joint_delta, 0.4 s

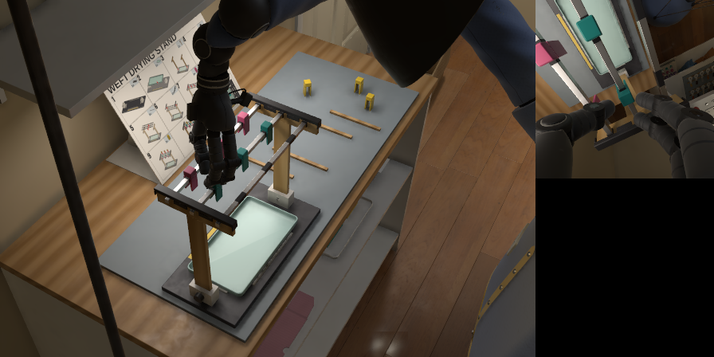R joints 128 19 -107 95 -66 41 28, 746 74 358, -4 25 -97, -81 56 18, 26, tips 0 -25 177, 15 24 178, -15 24 178. Torso joints 628. Base. Camera 248 908 1318, 29 -64 -71, -91 -41 0

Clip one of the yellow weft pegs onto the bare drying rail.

R529571498525461465634501t500500500i500500500m500500499 B500500500
